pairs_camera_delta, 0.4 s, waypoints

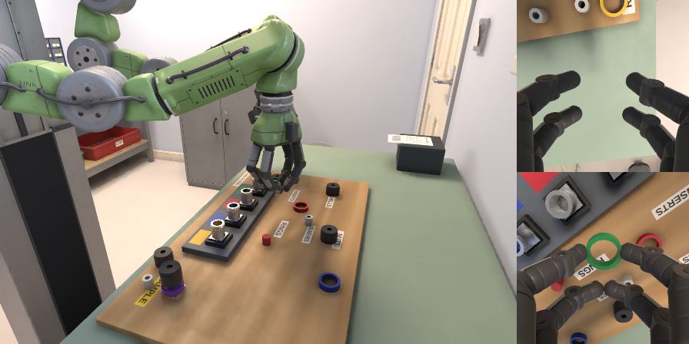R 38 25 647, 3 92 40, 83 -25 50, 27, tips 18 -20 147, 18 23 146, -18 8 143, -18 -7 142. L 44 -114 916, 2 92 40, -85 -19 49, 40, tips 18 28 147, 18 -28 147, -18 -28 146, -18 28 147. Base. Camera 374, -2 -91 -40

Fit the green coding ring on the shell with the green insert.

R: position x=-25 y=-45 z=+65 rotation rx=-0.1 ry=-17.7 rz=-7.6 grip=-15 thumb thumb_x=+0 thumb_y=+11 thumb_z=-3 index index_x=+0 index_y=-16 index_z=-5 middle middle_x=+0 middle_y=+0 middle_z=+0 ring ring_x=+0 ring_y=+0 ring_z=+0 | L: position x=+0 y=+0 z=+0 grip=+1 thumb thumb_x=+0 thumb_y=+0 thumb_z=+0 index index_x=+0 index_y=-1 index_z=+0 middle middle_x=+0 middle_y=+0 middle_z=+0 ring ring_x=+0 ring_y=+0 ring_z=-1 | base forward=+0 left=+0 turn_left=+0.0
